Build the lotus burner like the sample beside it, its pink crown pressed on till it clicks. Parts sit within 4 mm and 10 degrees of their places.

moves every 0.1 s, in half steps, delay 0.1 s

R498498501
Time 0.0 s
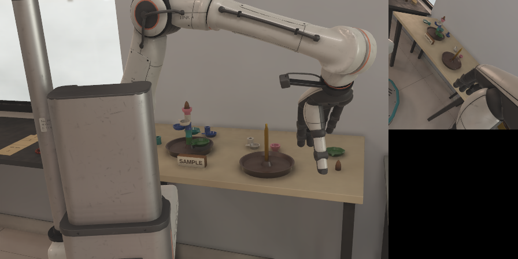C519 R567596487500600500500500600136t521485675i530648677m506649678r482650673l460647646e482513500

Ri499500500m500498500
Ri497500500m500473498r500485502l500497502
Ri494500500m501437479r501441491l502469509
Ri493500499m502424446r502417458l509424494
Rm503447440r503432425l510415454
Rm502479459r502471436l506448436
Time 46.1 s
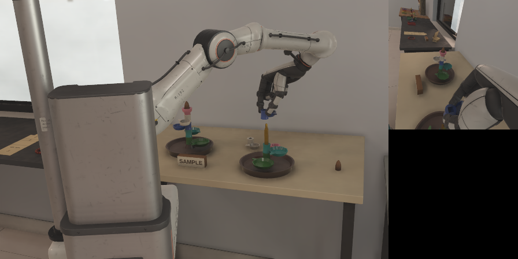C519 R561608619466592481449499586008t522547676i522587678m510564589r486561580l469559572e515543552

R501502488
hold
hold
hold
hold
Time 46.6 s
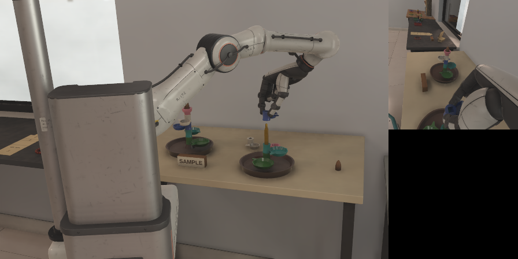C519 R561609617465591478447500584008t522547676i522587678m510564589r486561580l469559572e517546553

R496500497
R496500497500498500500
R496500497
hold
hold
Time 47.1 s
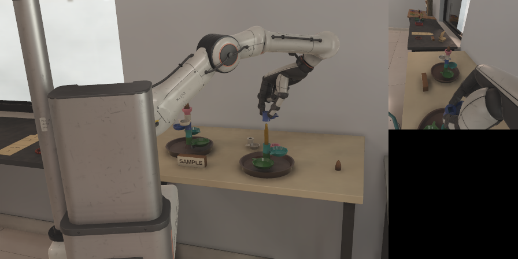C519 R561609617465591478446500584008t522547676i522587678m510564589r486561580l469559572e517546553

R497504499503496496500
R497510499505492496500
R497516499505492497500
R497518499502496499500
R497518499
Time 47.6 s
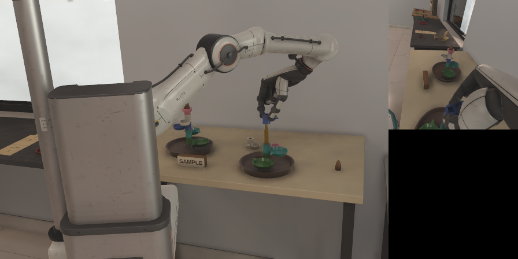C519 R561612617468592479442499581008t522547676i522587678m510564589r486561580l469559572e517546553

R497518499
R499518498
R499518498
R496522497
R496528497
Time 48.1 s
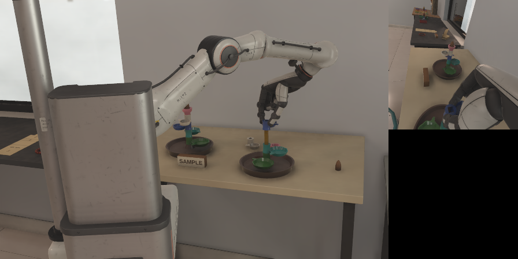C519 R561618617468592478442499581008t522547676i522587678m510564589r486561580l469559572e517547554

R499538498
R499548498
R497542499
R497528499
R499516498
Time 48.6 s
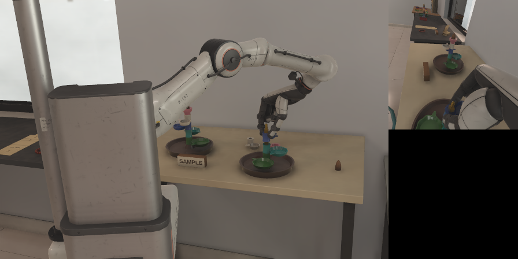C519 R561629617468592478442499581008t522547676i522587678m510564589r486561580l469559572e519550555

R499512498
hold
R496502497
hold
hold
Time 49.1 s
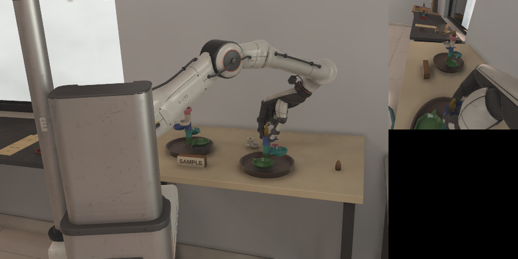C519 R561632617468592478442499581008t522546676i522587678m510564589r486561580l469559572e519550555

R499498498t501520494i504480494
R499496498t500507498i501493498
Rt500499500i500501500
R500494500t500499500
R507488505500504500500t500498500i499501500
R518480514500508500500t500498500i500502500
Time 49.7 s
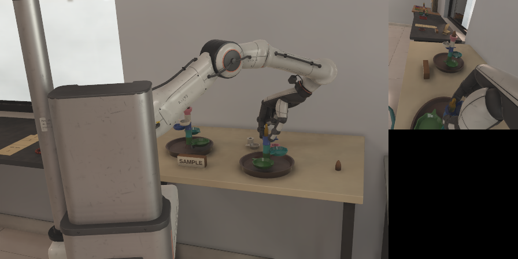C519 R561631617468592478442499581011t522544676i522589678m510564589r486561580l469559572e519551555

R526472525502514499500t500494500i500505500m500499502r500499502l500499502
R525470537501520497500t500490500i500509500m500501505r500496504
R509482551501528497500t500492500m500499506r500497509l501497507
R490500562502534499500m499498510r500500506l501499504
R481510567501536497500m499499507r500500504l502497505
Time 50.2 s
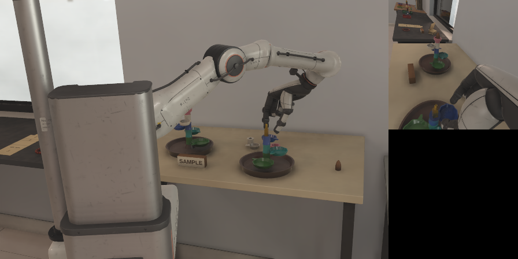C519 R567626626466592483455499589025t521535676i522598678m510564594r486557585l469557576e521554556

R477514567501536497500i500501500m499501505r500500503l501498504
R476516565503536496500m500500503l501498504
R476518565503538496500m500500503r500500503
R478520564503538496500m500500503r500500503l500501502
R477522562503536496500m500500503r500500503
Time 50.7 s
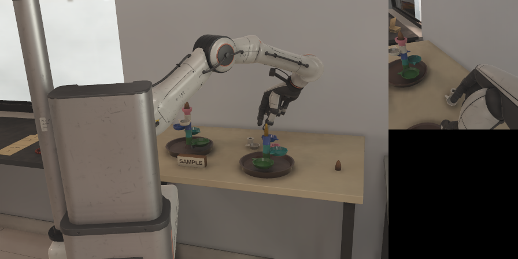C519 R561630645462592495487501599026t521534676i522600678m509562602r486557591l470554582e514546558

R476526561502538495500l500501502
R479530557502538495500
R478534555503536496500
R477540553501536497500
R479538548501534497500
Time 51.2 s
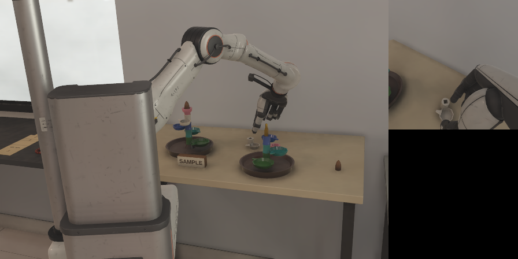C519 R556638662464593507521501598026t521534676i522600678m509562605r486557594l470555585e506541561

R482534540500530496500
R486526531500524496500
R490516520503516496500
R493506508
hold
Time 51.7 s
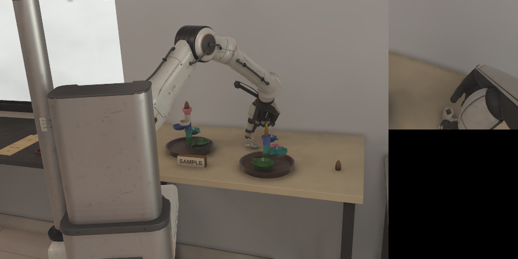C519 R553647673467593515544501590026t521534676i522600678m509562605r486557594l470555585e501540566

hold
hold
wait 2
R500496500
hold
hold
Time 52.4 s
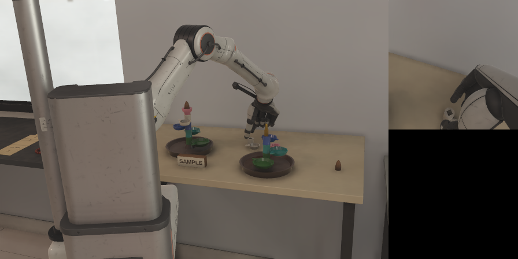C519 R553647674468593516544500590026t521534676i522600678m509562605r486557594l470555585e501540566

hold
R499514503500502500500
R501528506498502501500
R500534504
R502526499
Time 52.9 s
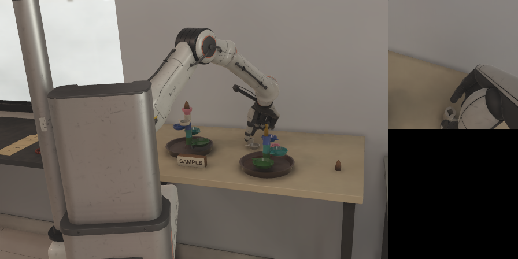C519 R553652675467593515545501589026t521534676i522600678m509562605r486557594l470555585e502542567

R501512497
hold
hold
R497498499t500502500i500497500
Rt500504500i500495500
Rt500504500i500495500
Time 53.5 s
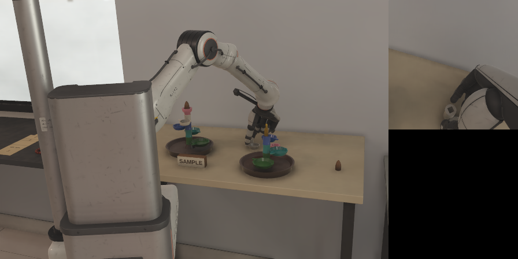C519 R553654675468593516545501589024t522535676i522599678m509562605r486557594l470555585e503544568

Rt500504500i500494500
Rt500503500i500495500
Rt500503500i500494500
Rt500503500i500494500
Rt500504500i500494500
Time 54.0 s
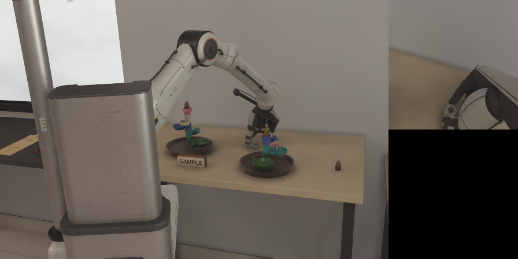C519 R553654675468593516545501589015t522540676i522590679m509562605r486557594l470555585e503544568

Rt499504500i500494500
Rt500503499i501494498
Rt501513496i502485495m500500497r500500497l500501497
Rt503524492i504477491m500499495r500500496l501500496
R499494498t503528491i504475490m500500495r500500496l501501496
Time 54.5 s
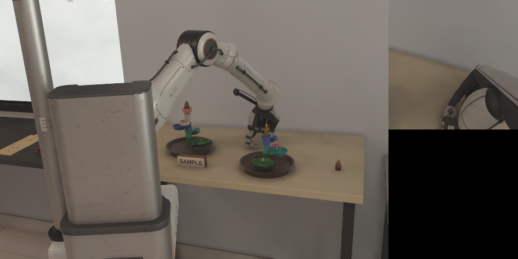C519 R553654675468593516545501589010t521542676i522585678m509562604r486557592l470556583e503544568

R498480496500504500500i504474490m500500495r500500496l501501496
R498462496502510499500t502523493i503477492m500500496r500500496
R498450487502520499500t502520495i503481494m500500496r500501496l501501497
R499448476499530498500t503523493i504478492m500500496r500501496l500501497
R499452470499536498500t503525492i504476491m500500496r500501496l500501497
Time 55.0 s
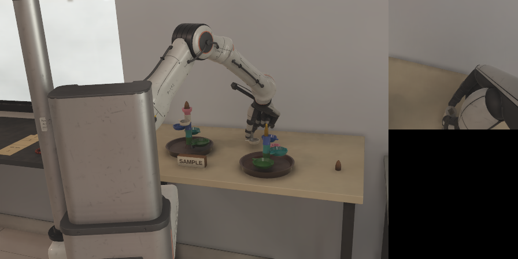C519 R554647674470593520555500583009t521543676i522585678m509562596r486558586l470557577e500539565

R499460470498536501500t503527492i504474490m500500496r499501496l500501497
R499468470498534501500m500500496r499501496l500501497
R499468471497532499500m500501496r499501497
R499472474497528499500r500502498
R498474479499524498500
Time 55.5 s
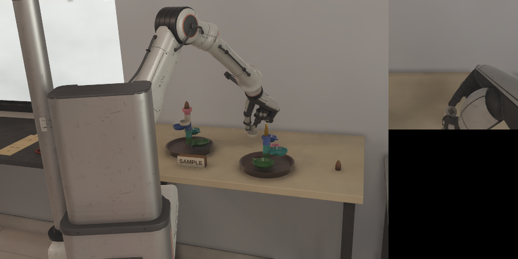C519 R554637666478593529579500561009t521544676i522585678m509563590r486559580l469559573e489526557

R498478481499520498500
R498482483497518499500
R499484485497518499500
R499482485498516501500
R499480485500516500500
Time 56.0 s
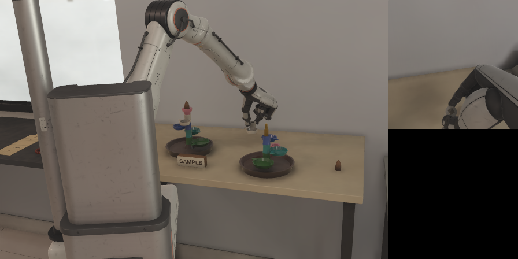C519 R555632662484593532589500545009t521544676i522585678m509564589r486560580l469559573e483521553

R498482483499518498500
R498478481497522499500
R498474479498526501500
R499470474500530500500
R499466471497534499500
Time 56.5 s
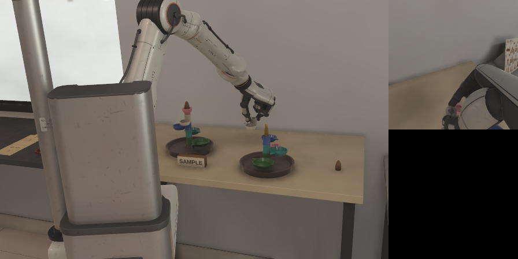C519 R555626657490593535597501525009t521544676i522585678m509564589r486560580l469559573e479518549

R501462470497536499500
R499464471497538499500
R499466470497538499500
R499466470498536501500
R500468469498538501500
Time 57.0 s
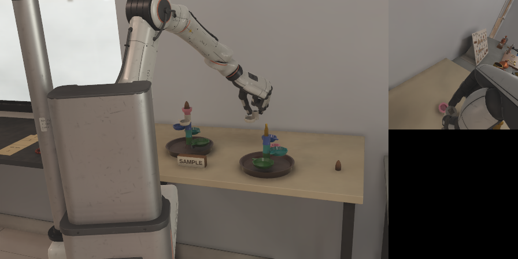C519 R556617649504593536600500491009t521544676i522585678m509564589r486560580l469559573e472515545

R500472469498538501500
R500474467497538499500
R499476465497538499500
R499480465498538501500
R500484464498538501500
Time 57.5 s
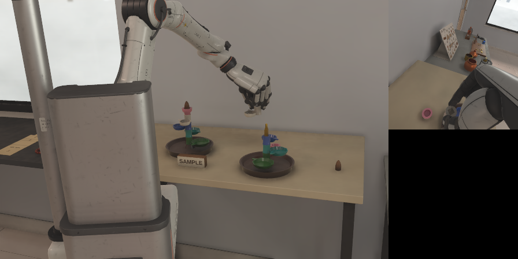C519 R557609640516593533590500456009t521544676i522585678m509564589r486560580l469559573e470514545

R502488463498538501500
R500492464498536501500
R501496460498536501500
R501498460498538501500
R502500459498538501500
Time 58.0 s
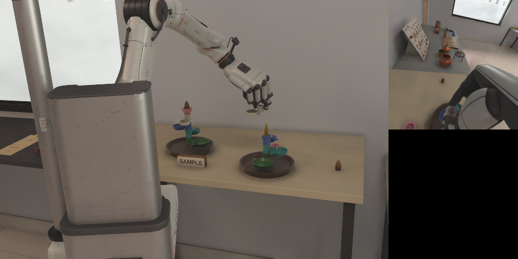C519 R558607630527593526569500428009t521544676i522585678m509564589r486560580l469559573e470515547

R502504459498538501500
R501506457499538503500
R501506460499536503500
R502504468496526502500
R500506478496518502500
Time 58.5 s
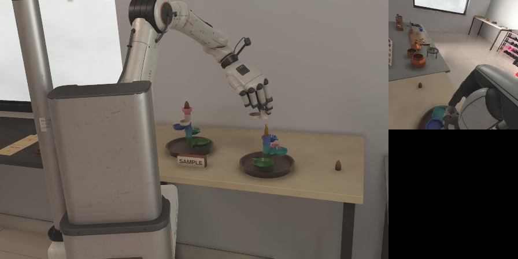C519 R559607619534593516541500409009t521544676i522585678m509564589r486560580l469559573e473517551

R498502487499510503500t504523493i504477492r499501499l500500499
Rt503516496i503484495m500501499l500501499
R499500498t503511497i502489497
Rt502511497
hold
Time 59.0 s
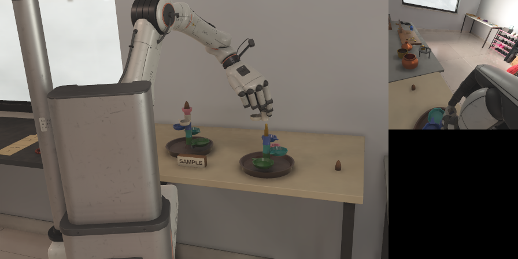C519 R560608617533593513535500406011t523543676i523586678m509565589r485561579l469560572e474518552

Rt501512497i501488496
R501502497500502500500
R503508496498506501500
R504514498499506503500
R502516499
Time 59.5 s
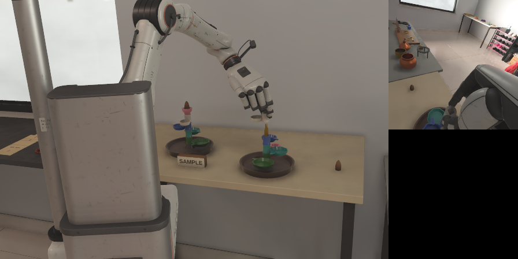C519 R560610616533594511533499406011t523543676i522586678m509565589r485561579l468560572e475519554

R501516497
R498516496
R498516496
R499516498
R499514498
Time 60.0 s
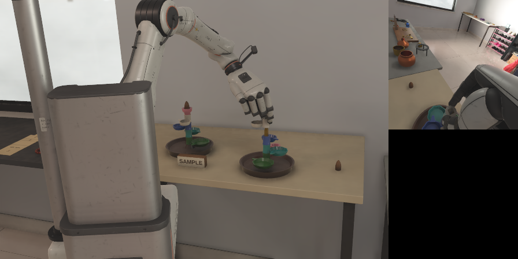C519 R560615616533594511532500405011t523543676i522586678m509565589r485561579l468560572e476520555

R499514498
R499514498
R499516498
R498514496
R498514496
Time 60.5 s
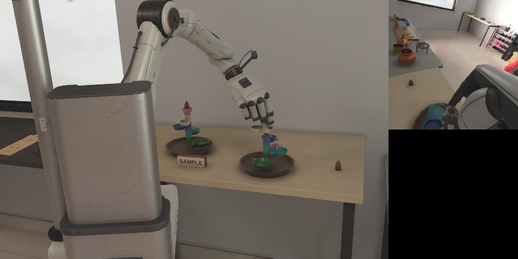C519 R561620616533594511533500405011t523543676i522586678m509565589r485561579l468560572e477521557

R499512498
R499512498
R499508498t500512497l501499500
hold
hold
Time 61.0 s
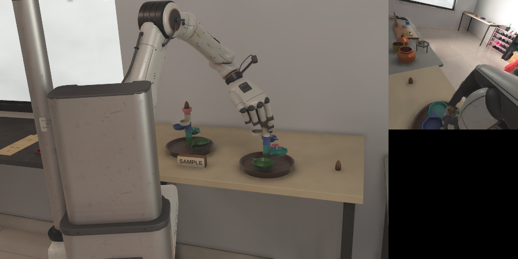C519 R561623616533594511532500405011t522543676i522586678m509565589r485561579l469560572e478522558

hold
Rt500506498i501494498
Rt501500500i500499500l500501500
R499496498t500499500i500501500l500501500
R497494499t500499500i500502500l501500500
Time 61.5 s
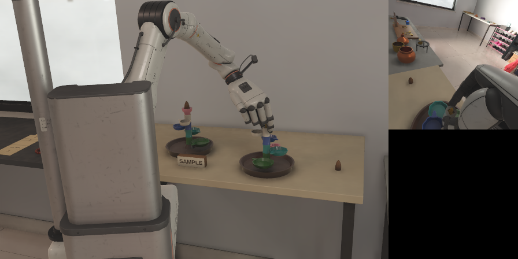C519 R561623616533594511532500405013t522542676i522587678m509565589r485561579l468560572e478522558

R489482496t500498500i500502500l501499500
R480466496t500498500i499502500
R485448510t500492500i499510500m500498506r500498505l500500503
R496444533t500488500i500515500m500500506l500499505
R517464563t500487500i500515500m500499506r500498510l501497509
